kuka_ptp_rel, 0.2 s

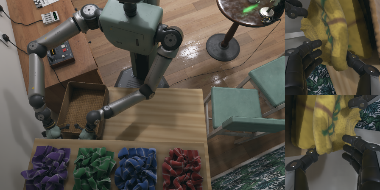R joints 87 40 -98 72 -37 6 84, 776 -190 845, 52 43 -74, 56 48 67, 45, tips 0 -32 145, 23 29 146, 0 30 146, -23 29 147. L joints 39 -8 -33 77 0 -74 22, 738 -65 840, 65 -16 -74, -72 19 -67, 46, tips 0 33 145, 23 -31 146, 0 -31 147, -23 -30 146. Torso joints 632. Base. Camera 756 330 2008, -35 -15 -93, -33 94 -3

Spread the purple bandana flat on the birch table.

R: PTP_REL {A1 0.09, A2 -0.15, A3 0.05, A4 -0.17, A5 -0.12, A6 0.06, A7 0.03}
R: GRIP(44.1)
L: PTP_REL {A1 0.25, A2 -0.13, A3 0.24, A4 -0.24, A5 -0.11, A6 -0.03, A7 -0.10}
L: GRIP(44.1)
L: SET_thumb({thumb_x 0.0, thumb_y -1.1, thumb_z 0.1})
L: SET_index({index_x 0.0, index_y 1.5, index_z 0.0})
L: SET_middle({middle_x 0.0, middle_y 0.9, middle_z -0.3})
